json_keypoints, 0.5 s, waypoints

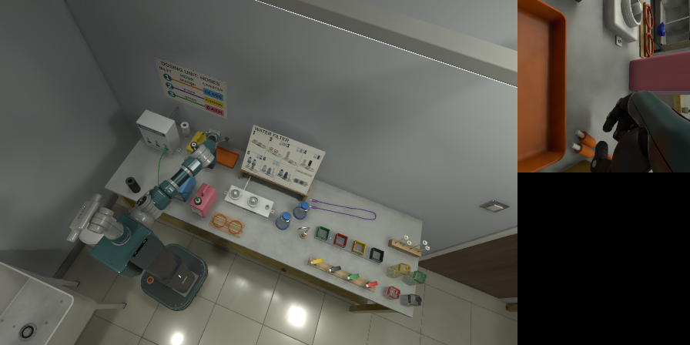R 94 -645 47, 44 26 -86, -75 63 -19, 5, tips 18 32 106, 18 62 108, 6 44 74, -10 40 66, -22 39 60. Base. Camera -491 28 1631, 15 -44 -88, -87 -48 9
{"arm": {"points": [41.9, -675.8, 150.8, 103.6, -653.2, 49.6, 84.5, -637.0, 44.8], "thumb": [17.6, 32.2, 106.3], "index": [18.0, 61.8, 107.6], "middle": [6.2, 43.6, 74.2], "ring": [-9.9, 40.1, 66.1], "little": [-21.6, 39.0, 59.6]}, "base": [0.0, 0.0, 0.000]}

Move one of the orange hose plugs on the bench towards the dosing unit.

{"arm": {"points": [44.0, -680.7, 102.4, 103.8, -655.9, 0.6, 85.1, -638.8, -3.1], "thumb": [17.6, 32.0, 106.4], "index": [17.8, 62.0, 107.6], "middle": [6.3, 43.7, 74.8], "ring": [-9.9, 40.1, 66.2], "little": [-21.4, 39.0, 59.7]}, "base": [0.0, 0.1, 0.000]}
